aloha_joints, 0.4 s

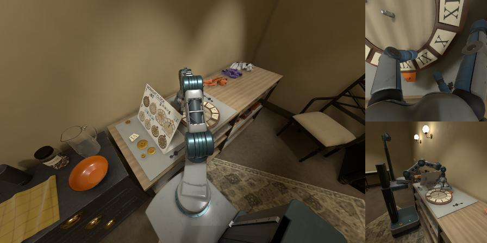R joints 48 -14 49 66 0 65 -75, 584 -402 903, 1 0 -100, 75 66 0, 62, tips 0 -41 157, 119 0 142, 0 41 157, -117 0 144. Torso joints 590. Base. Head -41 48. Camera 0 111 1566, 51 -43 -74, -65 -76 0
[0.843, -0.250, 0.852, 1.153, -0.003, 1.130, -1.313, 0.39, 0.000, -0.041, 0.157, 0.119, 0.000, 0.142, 0.000, 0.041, 0.157, -0.117, 0.000, 0.144, 0.590, 0.000, 0.000, 0.000, -0.708, 0.838]

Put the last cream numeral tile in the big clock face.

[0.819, -0.284, 0.594, 1.246, 0.000, 1.234, -1.257, 0.39, 0.000, -0.041, 0.157, 0.124, 0.000, 0.138, 0.000, 0.041, 0.157, -0.124, 0.000, 0.138, 0.590, 0.000, 0.000, 0.000, -0.708, 0.838]
